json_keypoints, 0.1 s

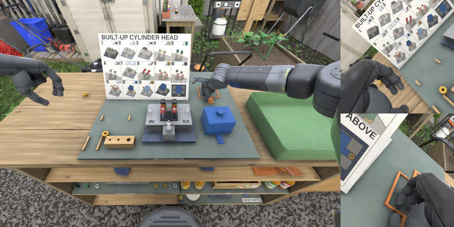R 631 -178 12, 0 -1 -100, 100 0 0, 8, tips 17 31 106, 18 63 108, 6 44 74, -10 40 66, -21 39 59. L 370 332 242, 0 0 -100, -97 26 0, 25, tips 15 -26 124, 24 -67 125, 7 -67 126, -10 -40 66, -22 -39 60. Base. Head 0 45. Camera 73 -1 494, 68 0 -73, 0 -100 0
{"right": {"points": [630.4, -176.9, 132.2, 617.0, -177.8, 12.2, 644.5, -177.7, 12.2], "thumb": [17.3, 30.8, 106.2], "index": [18.0, 63.1, 108.0], "middle": [6.3, 43.6, 73.9], "ring": [-9.9, 40.1, 66.0], "little": [-21.4, 39.4, 59.1]}, "left": {"points": [370.9, 332.3, 361.8, 348.5, 337.7, 241.9, 392.4, 326.0, 241.8], "thumb": [15.3, -26.4, 124.2], "index": [23.7, -67.0, 125.4], "middle": [6.6, -66.6, 125.5], "ring": [-10.0, -40.1, 66.0], "little": [-21.5, -39.2, 59.5]}, "base": [0.0, 0.0, 0.000], "head": [0.001, 0.787]}

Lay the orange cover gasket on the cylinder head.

{"right": {"points": [630.7, -176.6, 126.8, 617.4, -177.6, 6.7, 645.0, -177.5, 6.8], "thumb": [17.2, 30.3, 106.7], "index": [18.0, 63.1, 107.2], "middle": [6.3, 43.5, 73.5], "ring": [-9.9, 40.0, 66.1], "little": [-21.2, 39.3, 59.1]}, "left": {"points": [370.9, 332.2, 361.8, 348.4, 337.7, 241.9, 392.4, 325.9, 241.7], "thumb": [15.1, -26.3, 124.2], "index": [23.6, -66.8, 125.4], "middle": [6.1, -66.2, 125.4], "ring": [-10.1, -39.9, 65.8], "little": [-21.3, -38.6, 59.5]}, "base": [-0.1, -0.2, 0.000]}
